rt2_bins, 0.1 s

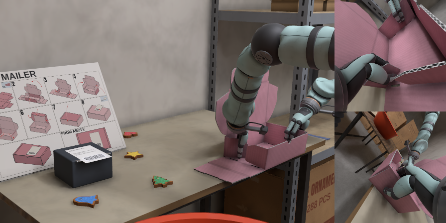R 537 -138 31, 17 22 -96, -3 98 22, 11, tips 12 30 102, 15 53 105, 4 55 102. L 600 62 15, 10 0 -99, -50 86 -5, 0, tips 15 -34 104, 21 -43 105, 3 -44 104. Base. Camera -171 1102 471, 70 -67 -25, -69 -73 1

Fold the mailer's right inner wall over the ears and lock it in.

0 128 128 128 128 128 128 255 128 128 128 128 128 128 128 128 128 128 128 128 128 128 128 255 128 128 128 128 128 128 128 128 128 128 128 128
